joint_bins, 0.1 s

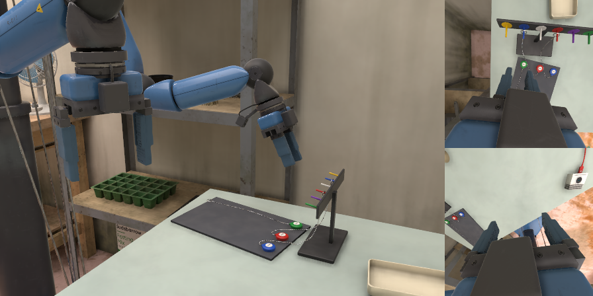R joints -24 48 62 0 -110 24, 633 30 303, 0 0 -100, 0 -100 0, 94. L joints 40 15 91 8 -82 -21, 511 534 174, 40 16 -90, 32 -95 -2, 30. Torso joints 801. Camera 1145 -164 478, -76 58 -28, 61 79 -1

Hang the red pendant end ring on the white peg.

128 128 128 128 128 128 255 125 132 119 126 145 139 81 128
